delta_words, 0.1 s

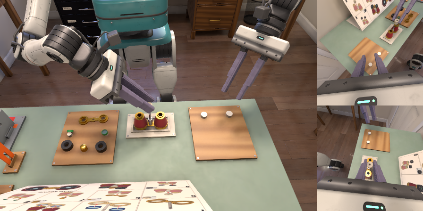R -41 451 388, 63 77 2, 3 0 -100, 23. L 196 441 419, -41 79 -46, -75 0 66, 34. Base. Camera 559, -2 76 65, 100 3 0

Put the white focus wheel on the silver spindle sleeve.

R right 2 down 4 tipaway 0 close 22 L right 0
